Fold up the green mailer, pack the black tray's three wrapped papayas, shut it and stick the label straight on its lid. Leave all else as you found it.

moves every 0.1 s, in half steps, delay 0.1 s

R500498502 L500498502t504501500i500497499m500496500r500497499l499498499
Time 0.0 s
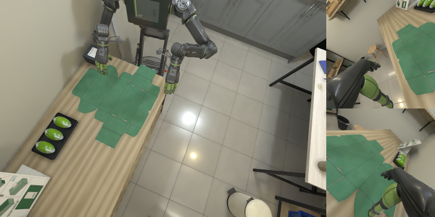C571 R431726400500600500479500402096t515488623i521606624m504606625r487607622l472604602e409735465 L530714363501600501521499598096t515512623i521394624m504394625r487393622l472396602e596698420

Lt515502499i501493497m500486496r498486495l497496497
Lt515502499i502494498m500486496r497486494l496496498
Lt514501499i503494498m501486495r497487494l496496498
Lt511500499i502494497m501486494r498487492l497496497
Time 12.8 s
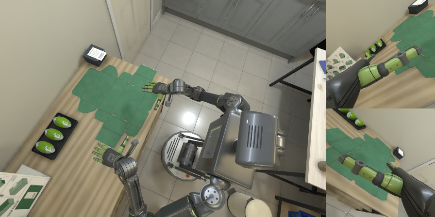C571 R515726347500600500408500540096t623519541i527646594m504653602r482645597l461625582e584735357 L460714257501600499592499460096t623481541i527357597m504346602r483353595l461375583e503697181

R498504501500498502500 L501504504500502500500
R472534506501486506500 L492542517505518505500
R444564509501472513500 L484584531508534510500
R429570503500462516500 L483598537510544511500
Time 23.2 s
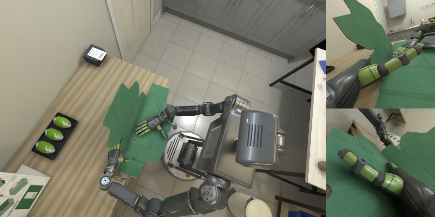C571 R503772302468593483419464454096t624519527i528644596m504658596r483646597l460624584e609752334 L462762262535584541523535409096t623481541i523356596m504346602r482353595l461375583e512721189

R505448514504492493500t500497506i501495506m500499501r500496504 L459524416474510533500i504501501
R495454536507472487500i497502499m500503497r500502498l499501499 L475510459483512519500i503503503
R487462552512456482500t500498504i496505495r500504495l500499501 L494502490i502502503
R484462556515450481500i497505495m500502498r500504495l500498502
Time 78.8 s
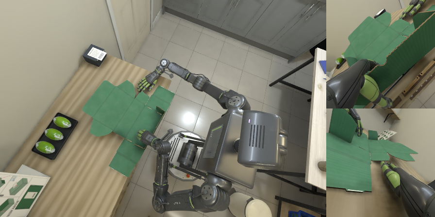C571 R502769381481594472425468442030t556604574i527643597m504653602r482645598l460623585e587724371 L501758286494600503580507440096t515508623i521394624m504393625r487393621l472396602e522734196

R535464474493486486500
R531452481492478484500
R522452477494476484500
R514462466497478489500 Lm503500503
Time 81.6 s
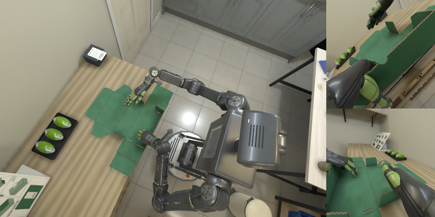C571 R489740340506578438411476460030t556604574i527643597m504653602r482644598l460623585e577725363 L501758286494600504580507440096t515508623i521394624m504392625r487393621l472396602e522734196

R471486493455496473500 Lm502512504
R464506497462500468500 Lm502513503
R474512498477502476500
hold
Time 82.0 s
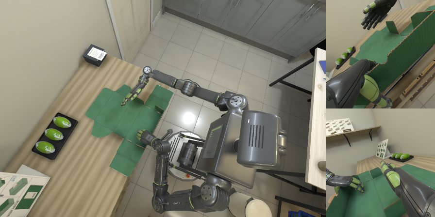C571 R484735337520550415409478466030t556604574i527643597m504653602r482644598l460623585e563717358 L501758286494600504580507440096t515508623i521394624m504392625r487393621l472396602e522734196

Lm501513503
hold
hold
Lt501500500
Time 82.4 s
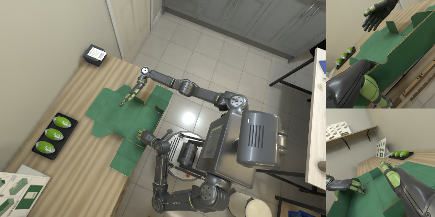C571 R483736336522545414407481467030t556604574i527643597m504653602r482644598l460623585e561715357 L501758286494600504580507440096t515508623i521394624m504393625r487393621l472396602e522734196

hold
R502500499 Lm501513503
hold
hold
hold
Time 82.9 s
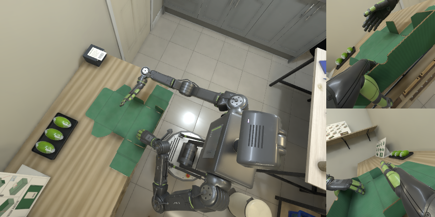C571 R483736336521546414407481467030t556604574i527643597m504653602r482644598l460623585e562716357 L501758287494600504580507440096t516508623i521394624m504393625r487393621l472396602e522734196

Lt499500500m501514503
hold
hold
hold
hold
hold
hold
hold
hold
hold
hold
Lm501515503
hold
hold
hold
hold
hold
hold
Lm502515503
hold
hold
hold
hold
Lt501500500m501515503
hold
hold
hold
hold
hold
Lt499500500
Lm501516503
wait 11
R513516489495498495500
R524532477492496490500
R538528472503496503500
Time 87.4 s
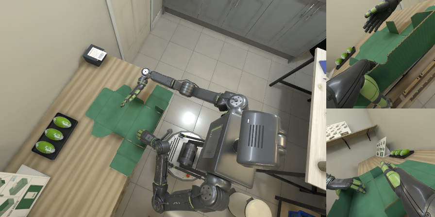C571 R485739335524543413407483467030t556604574i527643597m504653602r482644598l460623585e562717356 L501758287494600504579507440096t515509623i521394624m504393625r487393621l472396602e522734196

R545510474518494521500
R558506475521490526500
R557506477517488523500
R541508485509492513500 Lm501513503
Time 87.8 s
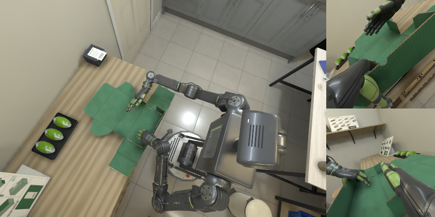C571 R495740330521559422414473457030t556604574i527643597m504653602r482644598l460623585e575729357 L501758287494600504579507440096t515509623i521394624m505396625r487393621l472396602e522734196

R521512491 Lt500499500
Lm500512503
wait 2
Lm500511503
hold
Lt501500500
Lm500510503
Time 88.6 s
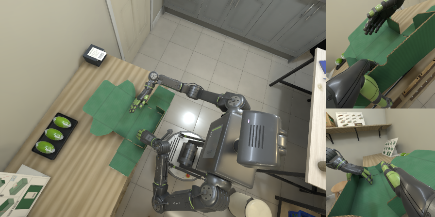C571 R497740329520561424415471455030t556604574i527643597m504653602r482644598l460623585e577730358 L501758287494600504579507439096t516508623i521394624m504395625r487393621l472396602e522734196

hold
hold
hold
Lm501509503
Lt499500500
hold
Lm500509503
hold
hold
Lm500508503
hold
hold
hold
hold
hold
Lm500508502
Lm500507502
hold
hold
hold
Lm501507503
Lt501500500
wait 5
Lt499500500
Lm500507503
hold
hold
R519516490497500497500
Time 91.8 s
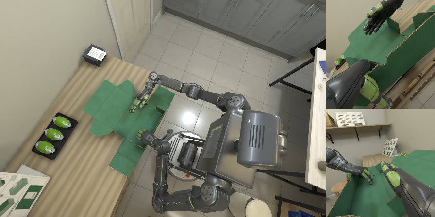C571 R497740329520561424415471455030t556604574i527643597m504653602r482644598l460623585e577730358 L501758286494600504579507440096t515508623i521394624m504394625r487393621l472396602e522734196

R539516483500500500500
R554524480506494510500 Lm500506503
R556538481513484522500
R551552484521480534500
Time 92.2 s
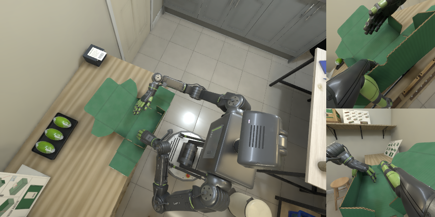C571 R504741327516569429421466449030t556604574i527643597m504653602r482644598l460623585e583733358 L501758286494600504579507439096t515508623i521394624m504393625r487393621l472396602e522734196

R543562486523480541500 Lm500507503
R534566488523484543500
R528568488521488540500 Lm500508503
R516558494514492528500
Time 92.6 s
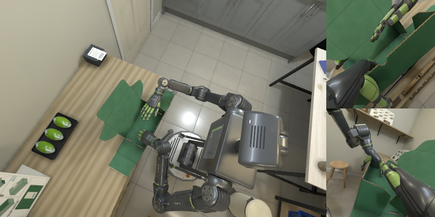C571 R512750324496586448443456431030t556604574i527643597m504653602r482644598l460623585e594738358 L502758286494600504579507439096t515508623i521394624m504392625r487393621l472396602e522734196

R502542500505496514500 Lm501509503
R495532503t502499500 Lt500501501m501510503
Rt502499501 Lt500503501
Lt500504500
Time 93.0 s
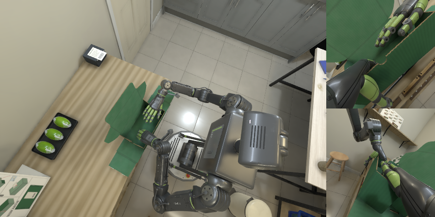C571 R512753324486588455451454426030t556604574i527643597m504653602r482644598l460623585e599740357 L501758286494600504579507440096t515509623i521394624m504393625r487393621l472396602e522734196

Rt502499501
Rt499500500 Lm500510503
hold
Rt499501500
Rt501500500
Lm501510502
Rt500500501
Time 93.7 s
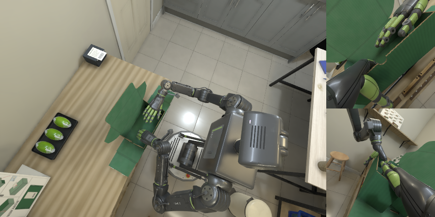C571 R513754324486588455451454426029t556604574i527643597m504653602r482644598l460623585e599740357 L501758286494600504579507439096t515512623i521394624m504393625r487393621l472396602e522734196

hold
Rt499500500
Rt497501500 Lm500511503
Rt496502500
Rt496502500
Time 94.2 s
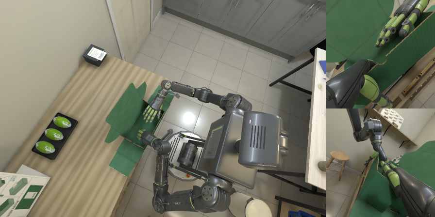C571 R513754324486588455451454426030t556604574i527643597m504653602r482644598l460623585e599741357 L501758286494600503579507440096t515512623i521394624m504393625r487393621l472396602e522734196

Rt499500500
Rt504499500
Rt502499500
Rt502499500
Lm501512503
hold
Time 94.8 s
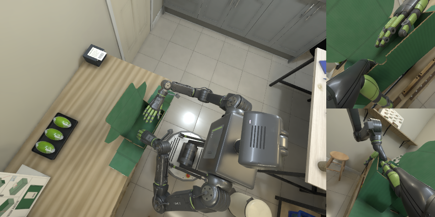C571 R513754324486588455451454426030t556604574i527643597m504653602r482644598l460623585e599741357 L501758286494600503579507439096t515512623i521394624m504393625r487393621l472396602e522734196

Rt501499500
hold
Rt500500501
Rt503499501
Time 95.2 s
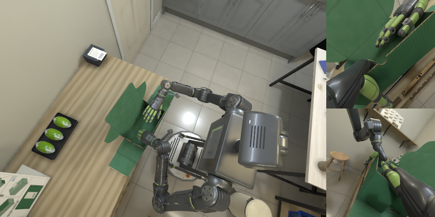C571 R512754324486588455451454426030t555604574i527643597m504653602r482644598l460623585e599740357 L501758286494600504579507440096t515512623i521394624m504393625r487393621l472396602e522734196

Rt501499501
hold
hold
Rt501500500
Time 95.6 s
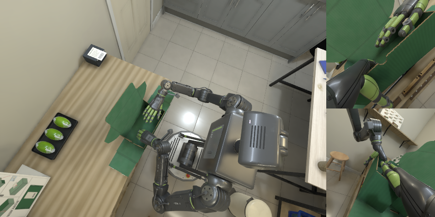C571 R513754324486588455451454426030t555603575i527643597m504653602r482644598l460623585e599740357 L501758286494600503579507440096t515512623i521394624m504393625r487393621l472396602e522734196

Rt500501499
Rt500501499 Lm500513504
hold
Rt502499500
Lm500513503
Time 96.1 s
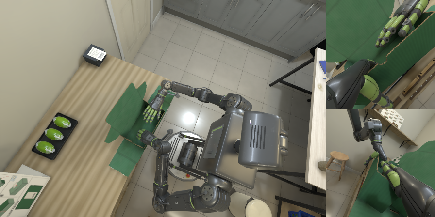C571 R513754324486588455451454426029t556604574i527643597m504653602r482644598l460623585e599740357 L501758286494600504579507440096t515512623i521394624m504393626r487393621l472396602e522734196

Rt501499500
Rt499500500
Rt499500501
Rt499500501
L503528495
hold
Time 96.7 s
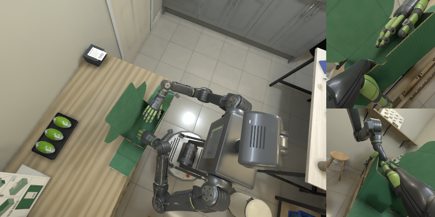C571 R513754324486588455451454426029t554604575i527643597m504653602r482644598l460623585e599740357 L501758286494600504579507439096t515512623i521394624m504394626r487393621l472396602e522734196

Rt501500500 Lm500512502
hold
R502528500492500492500
R502528499489502485500t501499500
R502528499486502480500t502499500
R502528499485502478500t501499500
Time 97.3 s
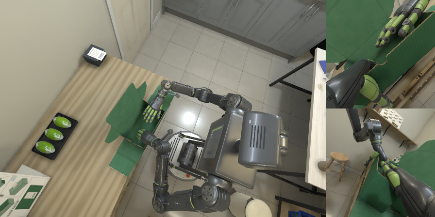C571 R513753323488588454449455427029t555604574i527643597m504653602r482644598l460623585e599740357 L501758286494600504579507439096t515512623i521394624m504393625r487393621l472396602e522734196

R502530499484502480500t501500500
R500530502488502483500
Lm501514503
Rt499500500
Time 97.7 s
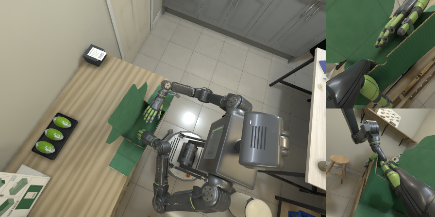C571 R514753322491587452447455428030t557604574i527643597m504653602r482644598l460623585e599740356 L502758286494600504579507439096t515512623i521394624m504392625r487393621l472396602e522734196

Rt500500501
Rt499500500 Lm500514503
Lm500515503
Rt500500499
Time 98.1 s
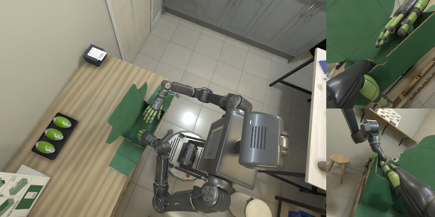C571 R514753322491587452447455428030t557603574i527643597m504653602r482644598l460623585e599741356 L501758286494600504579507439096t515512623i521394624m504393625r487393621l472396602e522734196

Rt499501500
hold
Lm500515503
Rt501500500
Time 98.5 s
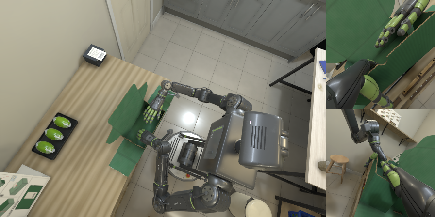C571 R514753322491587452447455428029t556604574i527643597m504653602r482644598l460623585e599741356 L501758286494600504579507439096t515512623i521394624m504393625r487393621l472396602e522734196

hold
Rt501499500
Rt497501500 Lm500516503
Rt496501500
Rt495502500 Lt499500500
Rt501499500
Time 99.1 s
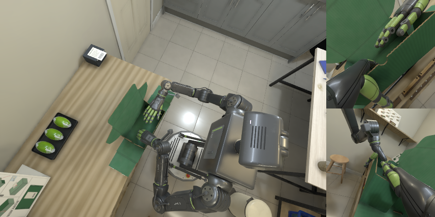C571 R514753323491587452447455428029t553605574i527643597m504653602r482644598l460623585e599741357 L501758286494600504579507439096t515512623i521394624m504393625r487393621l472396602e522734196

Rt501499500
Rt502499500
Rt503499500
Rt504498500 Lt500499499
Lt501498500
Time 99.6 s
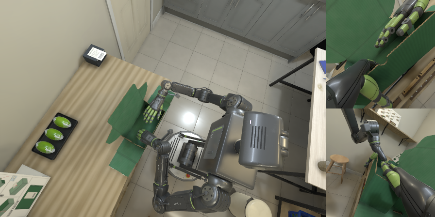C571 R514753323491587452447455428029t555604574i527643597m504653602r482644598l460623585e599740357 L501758286494600504579507439096t514513623i521394624m504393625r487393621l472396602e522734196

Rt503499500
Rt505498500 Lt501499500m500517503
Rt498501500 Lt500498501
Rt494502500 Lt500497501m500517504
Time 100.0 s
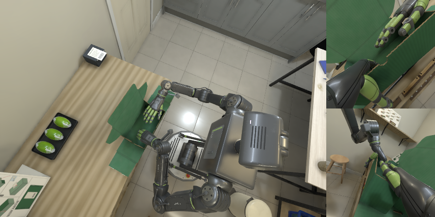C571 R514753323491587452447455428031t559602574i527643597m504653602r482644598l460623585e599740357 L501758286494600504579507439096t516510623i521394624m504393625r487393621l472396602e522734196

Rt493503500 Lt500497501
Lt500498500
Rt500501500
Rt500500501
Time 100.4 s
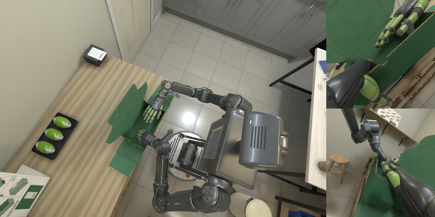C571 R514753322491587452447455428029t553605574i527643597m504653602r482644598l460623585e599740357 L501758286494600504579507439096t516507624i521394624m504393626r487393621l472396602e522734196

Rt502499500 Lt500504500m501517502
Rt502499500
R497530505t503499500 Lt499504499
Lm500516502
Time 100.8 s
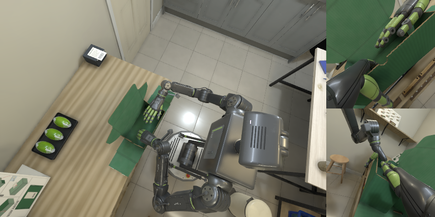C571 R514753322491587452447455428029t555604574i527643597m504653602r482644598l460623585e599741356 L501758286494600504579507439096t516511623i521394624m504394626r487393621l472396602e522734196

hold
R499530504485500478500t501500500 Lt499500500
R500530502482500473500 Lt499499500
R500530502480502471500
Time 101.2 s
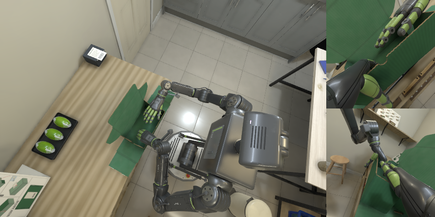C571 R515753322494587451445455429030t558603574i527643597m504653602r482644598l460623585e599740357 L501758286494600504579507439096t514513622i521394624m504393625r487393621l472396602e522734196

R499530504479502468500t497501500 Lt501499500
R498532508
hold
Rt501500500
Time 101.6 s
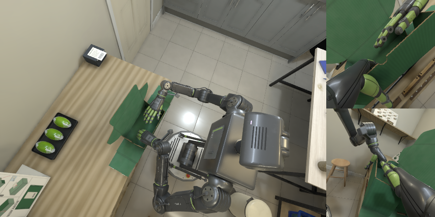C571 R515752321497586448443456431029t555604574i527643597m504653602r482644598l460623585e598740357 L501758286494600504579507439096t515512622i521394624m504393625r487393621l472396602e522734196

Rt501500500
Lt500501499m500518502
Rt501500500 Lt500503499
Lt500504498
Rt499500500 Lm500518503
Rt497501500
Rt496501500
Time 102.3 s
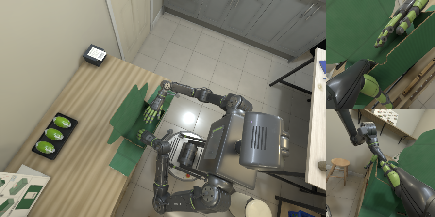C571 R515752321497586449443456430030t557603574i527643597m504653602r482644598l460623585e598740357 L501758286494600504579507439096t515516620i521394624m504393625r487393621l472396602e522734197

Rt499501500 Lt500499500
Lm500519503
hold
hold
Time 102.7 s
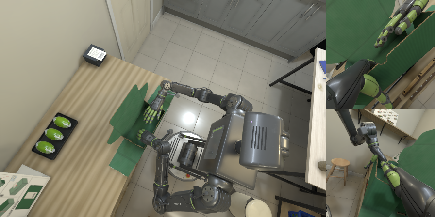C571 R515752321497586449443456430029t555604574i527643597m504653602r482644598l460623585e598740357 L501758286494600504579507439096t515516620i521394624m504393625r487393621l472396602e522734197

Lt499500500
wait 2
Lm499519503
L503524497
R496534509 L501502494491504487500m499520503
R498532508 L500472492491510487500m500520503
R498528508 L497440489494518490500
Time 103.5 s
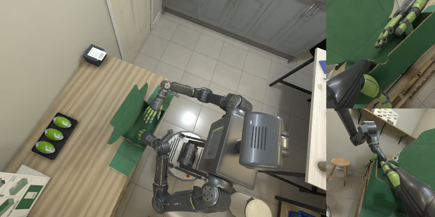C571 R515753322498585448442457431029t555604574i527643597m504653602r482644598l460623585e598740357 L502756285497600501577503436096t514516620i521394624m503408628r487393621l472396602e520733197

R501520504 L495414488497522495500t501498502m500495499
R504518501 L498398483497530497500t501497503m500485498
R504518501 L496392474499534498500m500484497
R501518502489500487500 L478416447497518495500m500490498
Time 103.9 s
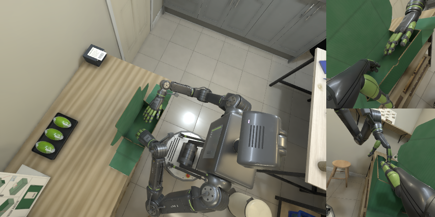C571 R515753322501584446441457432029t555604574i527643597m504653602r482644598l460623585e598740357 L501738282499600500565501424096t515513622i521394624m504401627r487393621l472396602e513726196

L456448417494494492500t500499500
Rt501499500 L433478412492480490500
L416502420490474489500
L406528444489472487500
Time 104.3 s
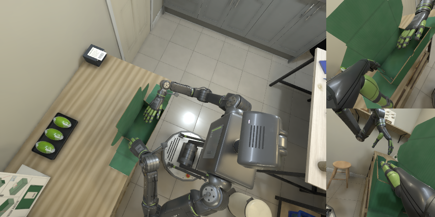C571 R516752321502584446440457432030t556604574i527643597m504653602r482644598l460623585e598740357 L488729263506600495570492429096t515512623i521394624m504394625r487393621l472396602e511715182

Rt500500501 L399550467487470487500
Rt500500501 L395560485489470487500
L395562493490472489500
L408562490491480494500
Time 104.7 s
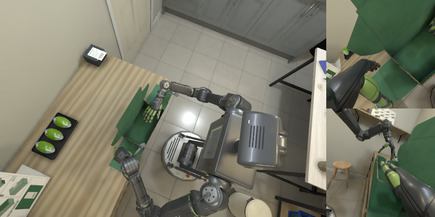C571 R516752321502584445440457432030t556603575i527643597m504653602r482644598l460623585e598740357 L469739257517598490581481444096t515512623i521394624m504394625r487393621l472396602e510715183

L426564484493486496500
L456564487496492499500
Rt500500499 L484562498
L499548504
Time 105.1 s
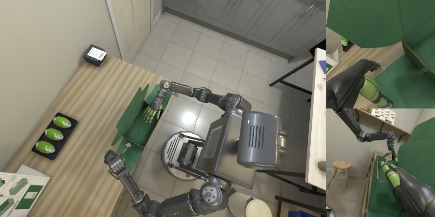C571 R515752321502584446440457432030t556604575i527643597m504653602r482644598l460623585e598740357 L457754254521597488585476453096t515512623i521394624m504394625r487393621l472396602e510717188

Rt499500499 L503526503
Rt499501500 L515522496499500498500m501497501
Rt502500500 L523522489m501497501
R499520504492496492500t501500500 L530522485498496493500m501499502
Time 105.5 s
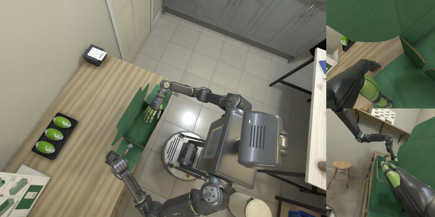C571 R516752322502584445440457432029t556604574i527643597m504653602r482644598l460623585e598740357 L458755253517598490586480453096t515512623i521394624m503390623r487393622l472396602e512719185

R501518504492492492500t499500500 L537522482496492491500e514502475
R502518507492490490500t499500500 L540520481494490490500m501510504
R502518507492490490500t499500500 L540520481494488490500i500501501m500516505
R501518504494492490500t499500500 L530520487m500519505
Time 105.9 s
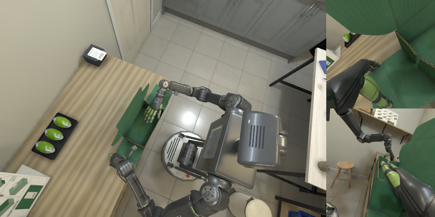C571 R517753322506584445445457429029t555604574i527643597m504653602r482644598l460623585e596739357 L464756250517598492589481459096t515512623i522391623m505381622r487393621l472396602e515719180

R500518502 Lm499520505
Rt499501501 Li499504501m499522505
L509516496i499504501m499523504
L499486496m499523504
